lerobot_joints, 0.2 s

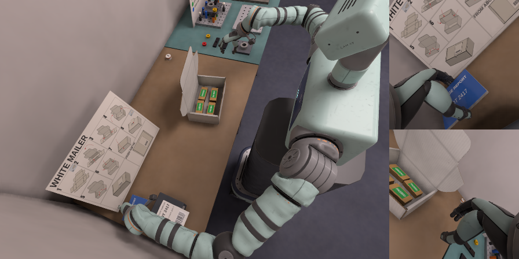R joints 12 66 -4 132 79 -91 62, 410 -304 161, 5 1 -100, 98 17 5, 37, tips 13 14 104, 18 64 106, 3 64 105. L joints 28 62 -21 71 79 -58 20, 545 509 40, 0 0 -100, -100 -6 0, 69, tips 13 -1 105, 17 -82 105, 3 -83 105. Torso joints 306. Base. Camera 198 448 896, 26 -37 -89, -92 -37 -12
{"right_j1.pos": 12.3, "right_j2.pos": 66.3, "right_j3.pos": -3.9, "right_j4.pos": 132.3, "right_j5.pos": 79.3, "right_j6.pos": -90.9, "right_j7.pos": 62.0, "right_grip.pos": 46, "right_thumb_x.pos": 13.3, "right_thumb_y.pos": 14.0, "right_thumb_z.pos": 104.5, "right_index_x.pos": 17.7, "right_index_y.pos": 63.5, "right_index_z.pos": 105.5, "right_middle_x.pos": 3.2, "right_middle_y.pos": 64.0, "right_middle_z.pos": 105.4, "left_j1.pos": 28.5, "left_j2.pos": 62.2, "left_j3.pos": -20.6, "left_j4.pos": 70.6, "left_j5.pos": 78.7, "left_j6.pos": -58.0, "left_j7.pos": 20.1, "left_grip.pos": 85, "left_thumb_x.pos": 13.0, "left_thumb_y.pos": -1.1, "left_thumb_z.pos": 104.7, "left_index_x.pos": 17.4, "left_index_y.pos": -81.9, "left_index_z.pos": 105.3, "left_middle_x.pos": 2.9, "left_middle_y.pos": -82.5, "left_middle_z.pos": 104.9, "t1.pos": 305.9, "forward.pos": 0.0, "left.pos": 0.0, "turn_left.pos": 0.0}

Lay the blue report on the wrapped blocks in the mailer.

{"right_j1.pos": 12.3, "right_j2.pos": 66.3, "right_j3.pos": -3.8, "right_j4.pos": 132.3, "right_j5.pos": 79.3, "right_j6.pos": -90.8, "right_j7.pos": 61.9, "right_grip.pos": 46, "right_thumb_x.pos": 13.2, "right_thumb_y.pos": 14.1, "right_thumb_z.pos": 104.5, "right_index_x.pos": 17.7, "right_index_y.pos": 62.7, "right_index_z.pos": 105.5, "right_middle_x.pos": 3.2, "right_middle_y.pos": 64.6, "right_middle_z.pos": 105.4, "left_j1.pos": 29.6, "left_j2.pos": 66.9, "left_j3.pos": -19.5, "left_j4.pos": 76.2, "left_j5.pos": 82.3, "left_j6.pos": -64.0, "left_j7.pos": 25.6, "left_grip.pos": 67, "left_thumb_x.pos": 14.0, "left_thumb_y.pos": -23.9, "left_thumb_z.pos": 103.4, "left_index_x.pos": 16.9, "left_index_y.pos": -68.2, "left_index_z.pos": 106.9, "left_middle_x.pos": 3.0, "left_middle_y.pos": -76.4, "left_middle_z.pos": 105.3, "t1.pos": 306.0, "forward.pos": 0.0, "left.pos": 0.0, "turn_left.pos": 0.0}
